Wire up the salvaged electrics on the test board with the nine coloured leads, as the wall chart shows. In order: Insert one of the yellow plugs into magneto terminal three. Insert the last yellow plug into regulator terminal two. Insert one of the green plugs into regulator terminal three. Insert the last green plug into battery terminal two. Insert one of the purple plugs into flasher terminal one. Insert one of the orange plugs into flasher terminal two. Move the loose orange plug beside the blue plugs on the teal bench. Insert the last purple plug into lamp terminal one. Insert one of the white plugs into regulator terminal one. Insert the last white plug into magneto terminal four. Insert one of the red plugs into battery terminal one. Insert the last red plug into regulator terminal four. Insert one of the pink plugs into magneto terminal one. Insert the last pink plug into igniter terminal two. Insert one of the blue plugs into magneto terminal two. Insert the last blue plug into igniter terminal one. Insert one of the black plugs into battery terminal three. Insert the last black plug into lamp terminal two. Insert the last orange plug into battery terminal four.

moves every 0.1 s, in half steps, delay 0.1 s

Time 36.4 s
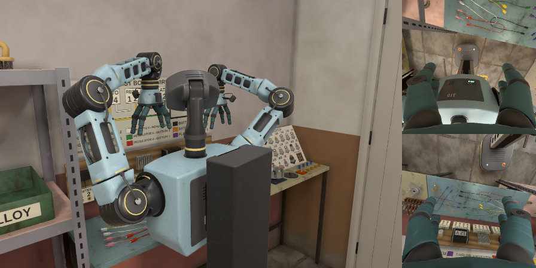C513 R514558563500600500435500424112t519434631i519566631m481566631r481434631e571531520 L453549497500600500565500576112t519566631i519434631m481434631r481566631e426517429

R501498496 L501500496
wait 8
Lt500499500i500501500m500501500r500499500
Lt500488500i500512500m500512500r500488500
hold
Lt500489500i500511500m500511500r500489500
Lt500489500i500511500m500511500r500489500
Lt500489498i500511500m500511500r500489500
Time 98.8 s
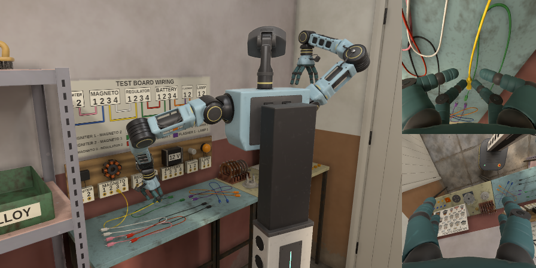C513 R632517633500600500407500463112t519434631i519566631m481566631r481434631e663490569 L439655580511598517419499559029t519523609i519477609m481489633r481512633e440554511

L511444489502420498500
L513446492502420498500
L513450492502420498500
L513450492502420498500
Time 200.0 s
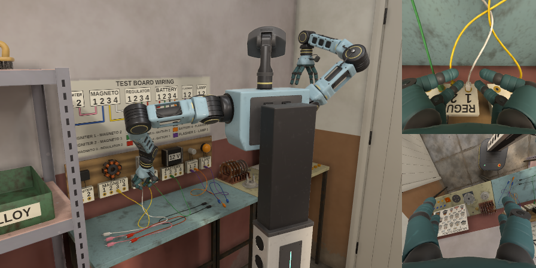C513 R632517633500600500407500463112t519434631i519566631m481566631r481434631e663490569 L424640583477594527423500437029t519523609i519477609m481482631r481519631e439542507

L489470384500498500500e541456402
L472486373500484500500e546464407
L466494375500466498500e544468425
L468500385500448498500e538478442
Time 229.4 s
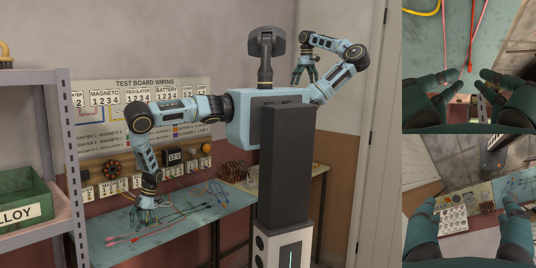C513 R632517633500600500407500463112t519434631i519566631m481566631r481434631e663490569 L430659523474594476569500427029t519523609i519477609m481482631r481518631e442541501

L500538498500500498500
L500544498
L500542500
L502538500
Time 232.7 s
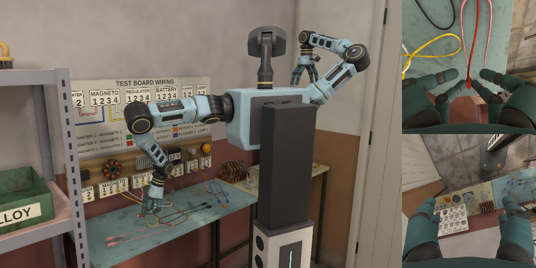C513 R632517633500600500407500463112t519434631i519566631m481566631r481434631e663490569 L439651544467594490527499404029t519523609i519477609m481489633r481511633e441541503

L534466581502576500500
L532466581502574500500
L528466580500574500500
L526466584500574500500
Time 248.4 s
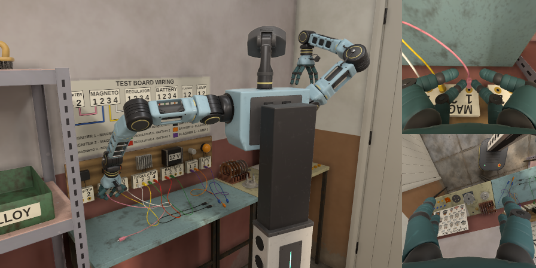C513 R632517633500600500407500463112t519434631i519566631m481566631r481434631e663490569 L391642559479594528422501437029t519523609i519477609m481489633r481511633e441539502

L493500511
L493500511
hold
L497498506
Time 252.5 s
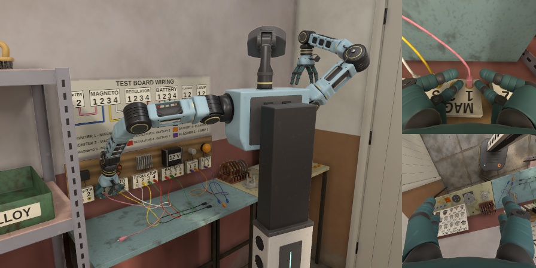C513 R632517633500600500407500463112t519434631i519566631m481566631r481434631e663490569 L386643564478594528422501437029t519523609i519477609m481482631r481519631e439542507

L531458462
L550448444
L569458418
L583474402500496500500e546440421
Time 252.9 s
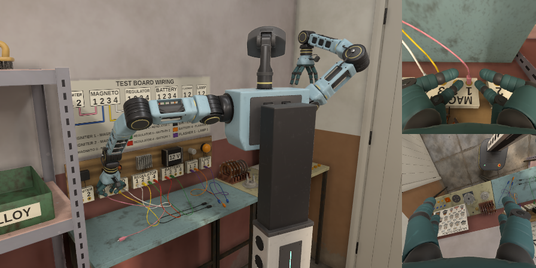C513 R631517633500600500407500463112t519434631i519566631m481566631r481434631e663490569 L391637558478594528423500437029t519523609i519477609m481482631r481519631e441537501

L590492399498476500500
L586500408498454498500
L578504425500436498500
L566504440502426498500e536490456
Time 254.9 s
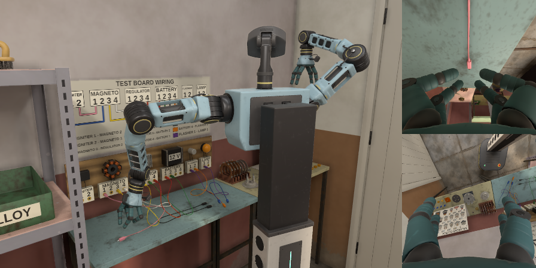C513 R632517633500600500407500463112t519434631i519566631m481566631r481434631e663490569 L417657525474593475569500428029t519523609i519477609m481482631r481519631e442541500

hold
L502502500
hold
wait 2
L500504500
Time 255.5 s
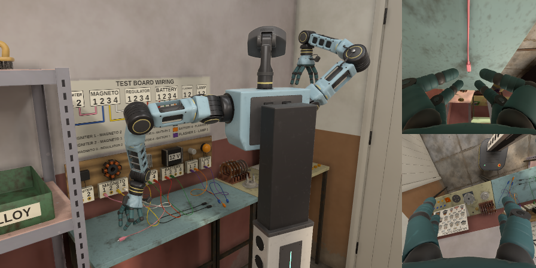C513 R632517633500600500407500463112t519434631i519566631m481566631r481434631e663490569 L418658525474593475569500428029t519523609i519477609m481482631r481519631e442541501

L500510500
L498520500502498498500
L498530500
L498538500502496498500
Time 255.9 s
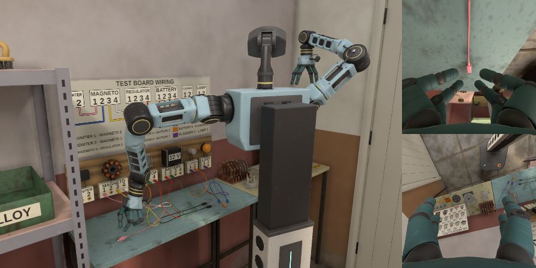C513 R632517633500600500407500463112t519434631i519566631m481566631r481434631e663490569 L417661525475594476569500428029t519523609i519477609m481482631r481519631e441543503

L498544500
L500542500
L500538500
L500528500
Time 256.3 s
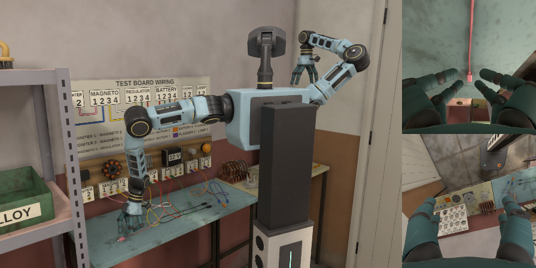C513 R632517633500600500407500463112t519434631i519566631m481566631r481434631e663490569 L417668526476594475570500429029t519523609i519477609m481482631r481519631e439546509

L502520498
hold
hold
L500502500
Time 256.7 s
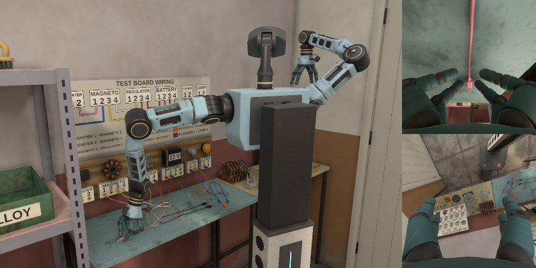C513 R632517633500600500407500463112t519434631i519566631m481566631r481434631e663490569 L417670525476594476570500429029t519523609i519477609m481482631r481519631e439548511

hold
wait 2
Lm500507500r500492500
Lm500510500r500489500
Lm500510500
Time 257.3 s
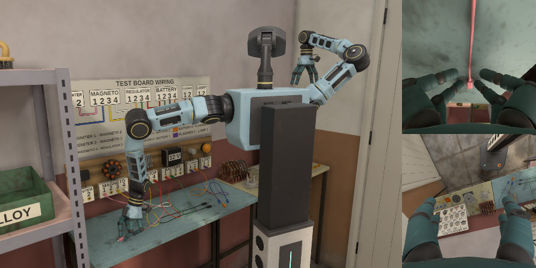C513 R632517633500600500407500463112t519434631i519566631m481566631r481434631e663490569 L417671526476594476570500429029t519523609i519477609m481486631r481514632e439548511

Lm500510499r500490499
Lm500512498r500488498
Lm500514496r500487497
Lm500516494r500484494
L500502498m500518492r500483492
Lr500484493
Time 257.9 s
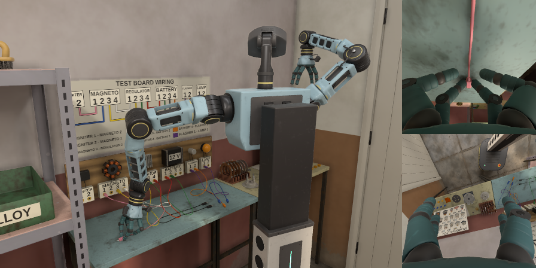C513 R632517633500600500407500463112t519434631i519566631m481566631r481434631e663490569 L417670526475594475570500429029t519523609i519477609m481489633r481511633e439548511

hold
Lr500485493
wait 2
L500488498
L500472500500502500500
L493450505500516500500
L487434510500532500500
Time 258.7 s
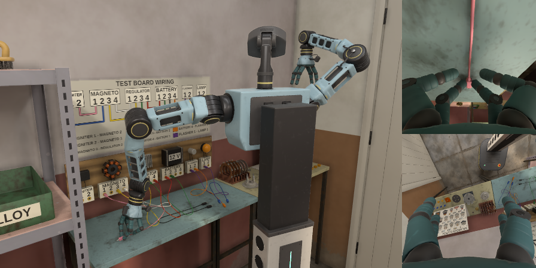C513 R632517633500600500407500463112t519434631i519566631m481566631r481434631e663490569 L417668526475594476570500429029t519523609i519477609m481489633r481512633e439546508

L478430515500550500500
L469436518500564500500
L463446521502574500500
L461454521502578502500
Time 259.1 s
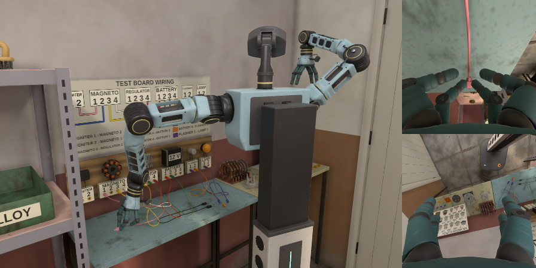C513 R632517633500600500407500463112t519434631i519566631m481566631r481434631e663490569 L413658528470594483548500413029t519523609i519477609m481489633r481512633e442540499

L461460519500578502500
L459464519500578502500
L457466519500580502500
L455468518500580500500
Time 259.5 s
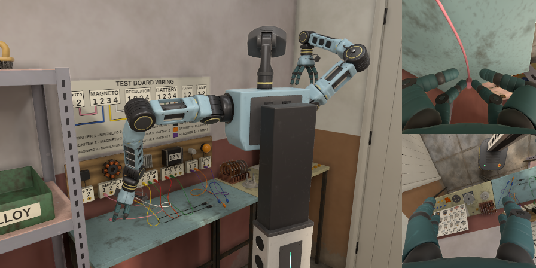C513 R632517633500600500407500463112t519434631i519566631m481566631r481434631e663490569 L407652532466594497508500400029t519523609i519477609m481489633r481512633e445536495

L453470518502580500500
L451470520502580500500
L447468519502578502500
L441466523500578502500
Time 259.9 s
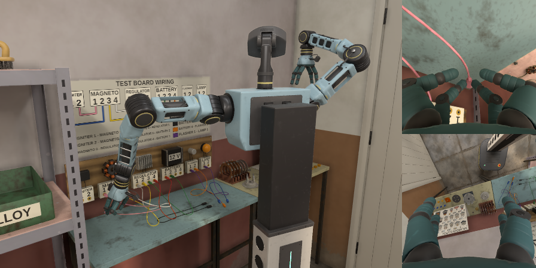C513 R632517633500600500407500463112t519434631i519566631m481566631r481434631e663490569 L399647535469594512465501406029t519523609i519477609m481489633r481512633e445533494

L432462526500578502500
L426460529500574502500
L423456535504560502500
L427458533504542502500
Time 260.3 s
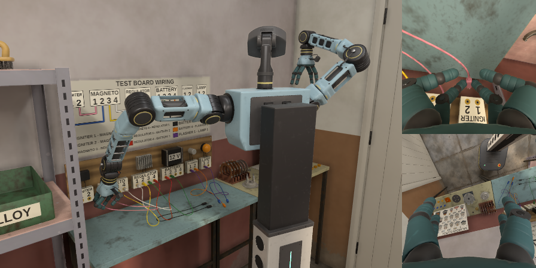C513 R632517633500600500407500463112t519434631i519566631m481566631r481434631e663490569 L390642539475594522434500425029t519523609i519477609m481489633r481512633e444533496

L442466529504526502500
L459474521
L476484513
hold
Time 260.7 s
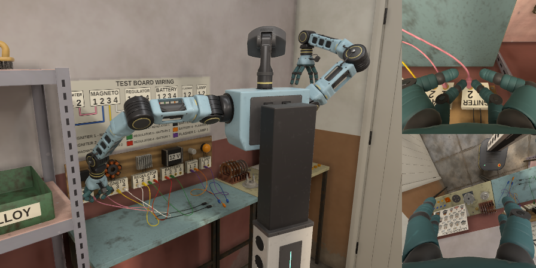C513 R631517633500600500407500463112t519434631i519566631m481566631r481434631e663490569 L379636544479594528421501439029t519523609i519477609m481489633r481512633e442537499

hold
hold
hold
L500500500
L500504500
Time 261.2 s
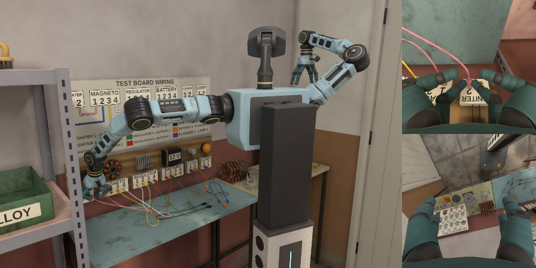C513 R632517633500600500407500463112t519434631i519566631m481566631r481434631e663490569 L378636544479593528421500439029t519523609i519477609m481489633r481512633e442537499

L500510502498500500500
L499516504
L499520506498498500500
L497522508
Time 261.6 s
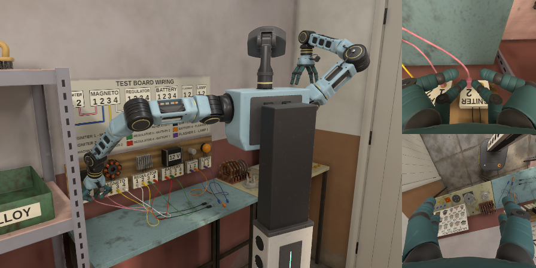C513 R632517633500600500407500463112t519434631i519566631m481566631r481434631e663490569 L378638545479594528421500439029t519523609i519477609m481489633r481512633e442538501

L495520509
L495518511498498498500
L495512511
L495508511
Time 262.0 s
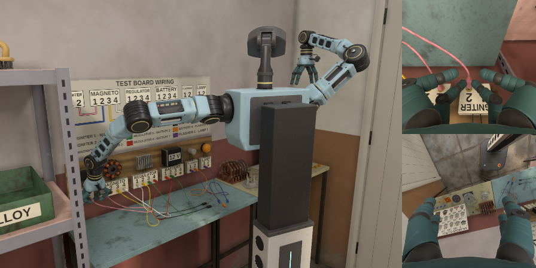C513 R632517633500600500407500463112t519434631i519566631m481566631r481434631e663490569 L377641547479594527421500438029t519523609i519477609m481489633r481512633e440541504

L493502511
L491500511
L491498511
L493500511
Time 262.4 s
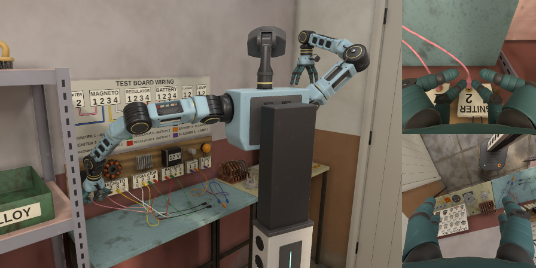C513 R632517633500600500407500463112t519434631i519566631m481566631r481434631e663490569 L375642549480594526421501438029t519523609i519477609m481489633r481512633e439542506

L495500507
L497500506
hold
hold
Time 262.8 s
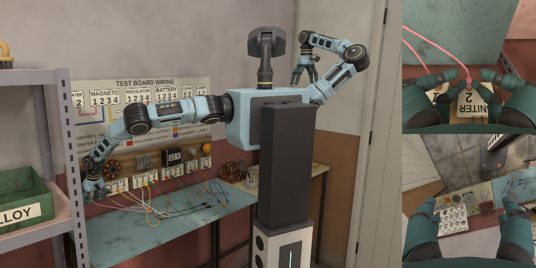C513 R632517633500600500407500463112t519434631i519566631m481566631r481434631e663490569 L374642550480594526421500438029t519523609i519477609m481489633r481512633e439543507

L500498502
hold
hold
L497500506
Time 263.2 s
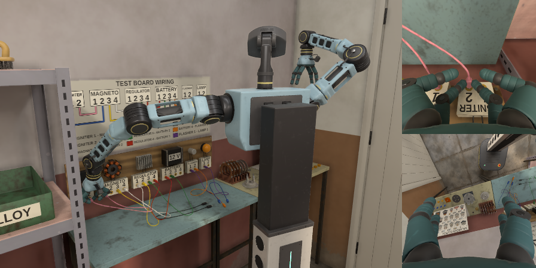C513 R632517633500600500407500463112t519434631i519566631m481566631r481434631e663490569 L374642550480594526421500438029t519523609i519477609m481489633r481512633e439543508

L495500509
L490502513
L488502517
L488502519
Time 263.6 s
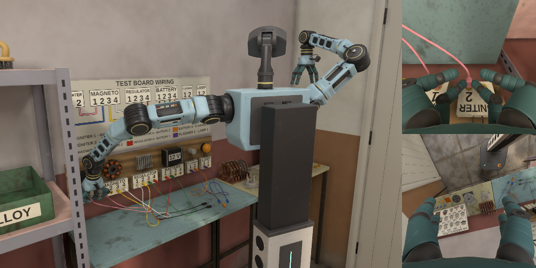C513 R632517633500600500407500463112t519434631i519566631m481566631r481434631e663490569 L373642551480594527421500438029t519523609i519477609m481489633r481512633e439544509

L488504517
hold
hold
L497500506
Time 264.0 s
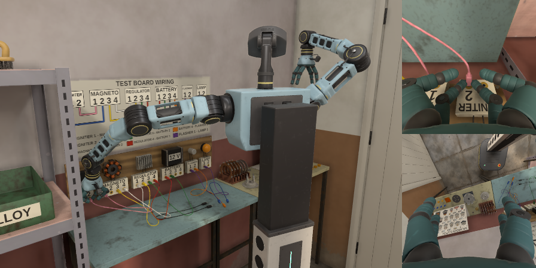C513 R632517633500600500407500463112t519434631i519566631m481566631r481434631e663490569 L372642552480594526422500438029t519523609i519477609m481489633r481511633e438545511

hold
hold
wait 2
Lm500490500r500510500
hold
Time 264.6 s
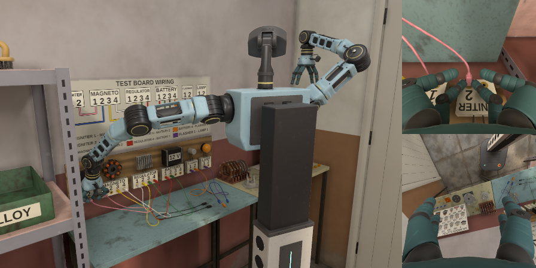C513 R632517633500600500407500463112t519434631i519566631m481566631r481434631e663490569 L372642552480594526422500438029t519523609i519477609m481489633r481512633e438545511

Lm500491499r500509499
Lm500494499
Lm500499499r500500499
Lm500501499r500498499
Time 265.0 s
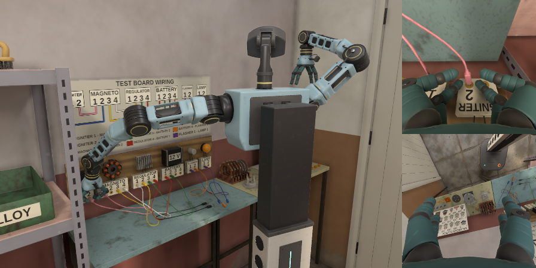C513 R631517633500600500407500463112t519434631i519566631m481566631r481434631e663490569 L372643553480594526421500438029t519523609i519477609m481480632r481521632e438545511

Lm500502499
hold
hold
L504502497
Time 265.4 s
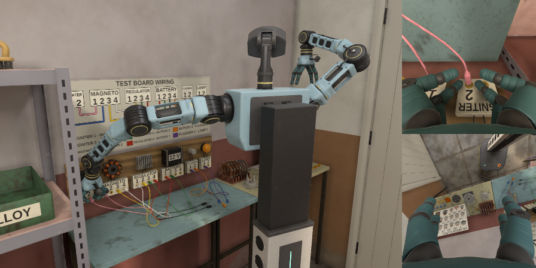C513 R632517633500600500407500463112t519434631i519566631m481566631r481434631e663490569 L372643553480594526421500438029t519523609i519477609m481481631r481519631e438545511

L509504493
L516506486500498502500
L523508481502498502500
L525510477502496502500
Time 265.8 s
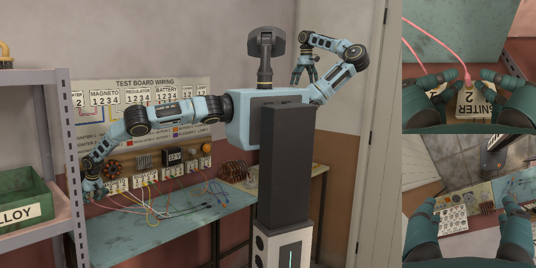C513 R631517633500600500407500463112t519434631i519566631m481566631r481434631e663490569 L373643552479594526422500438029t519523609i519477609m481481631r481519631e438545510

L525510479
L522508483502498500500
L516506488
L511502491
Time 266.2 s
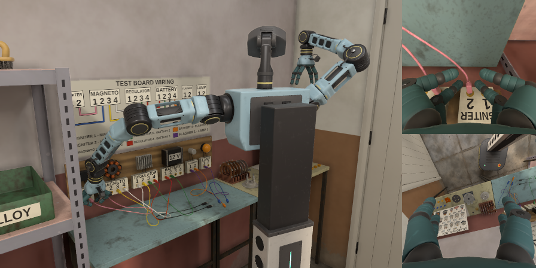C513 R632517633500600500407500463112t519434631i519566631m481566631r481434631e663490569 L376645549478594527423500437029t519523609i519477609m481481631r481519631e439543507

hold
hold
hold
hold
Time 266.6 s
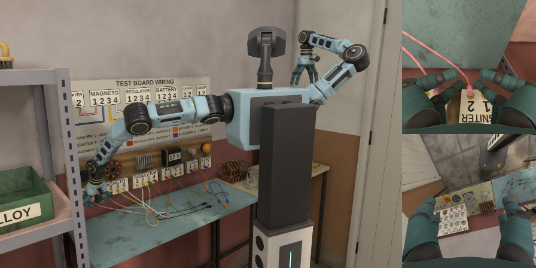C513 R632517633500600500407500463112t519434631i519566631m481566631r481434631e663490569 L377646548478594527423500437029t519523609i519477609m481481631r481519631e439543506

Lm500515496r500485496
Lm500518493r500482493
Lm500518492r500482492
Lm500517491r500483491
Lm500517491r500483491
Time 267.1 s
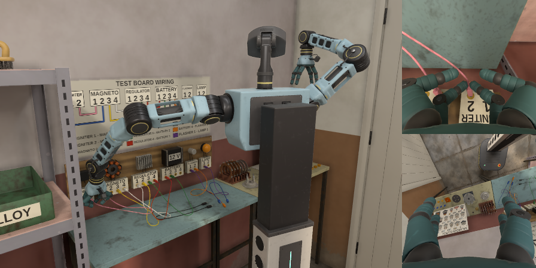C513 R632517633500600500407500463112t519434631i519566631m481566631r481434631e663490569 L377646548478594527423500437029t519523609i519477609m481491628r481509628e440543506

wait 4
L498494498500500502500
L496492498
L494490501
L491494505
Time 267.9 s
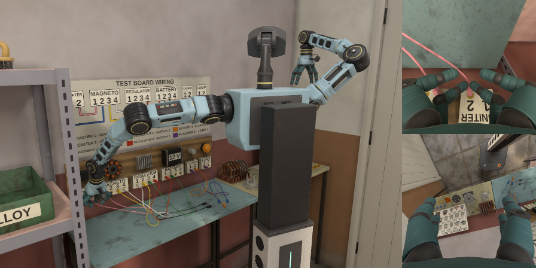C513 R632517633500600500407500463112t519434631i519566631m481566631r481434631e663490569 L377645548478594527423500437029t519523609i519477609m481492628r481508628e440542506

L491496511
L488498515
L488498519
L485500520
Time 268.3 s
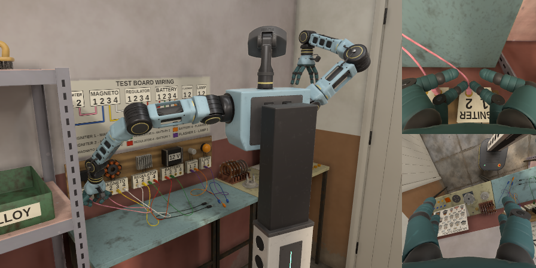C513 R632517632500600500407500463112t519434631i519566631m481566631r481434631e663490569 L376644548478594527423500437029t519523609i519477609m481492628r481508628e439543507

L485502520
L487500521
hold
hold
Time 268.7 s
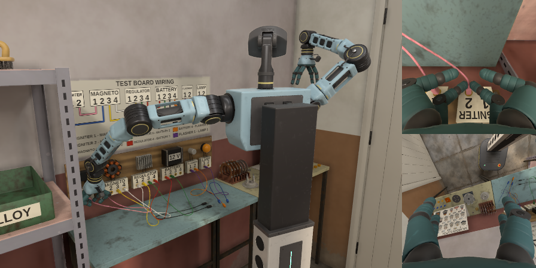C513 R632517632500600500407500463112t519434631i519566631m481566631r481434631e663490569 L375645549478594527423500437029t519523609i519477609m481491628r481508628e439544509

L492498513
L495498509
L497498506
L499498504
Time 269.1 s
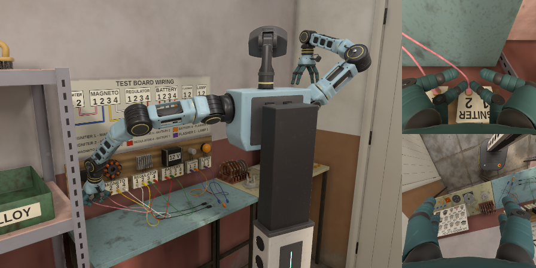C513 R632517632500600500407500463112t519434631i519566631m481566631r481434631e663490569 L375645549478594527423500437029t519523609i519477609m481492628r481508628e439544508

L501498504
hold
hold
hold
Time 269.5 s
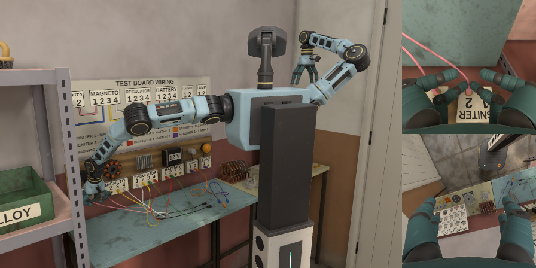C513 R632517633500600500407500463112t519434631i519566631m481566631r481434631e663490569 L375645549477594527423499437029t519523609i519477609m481492628r481508628e439543507

hold
Lm500491499r500509499
Lm500492498r500508498
hold
Lm500490499r500508498
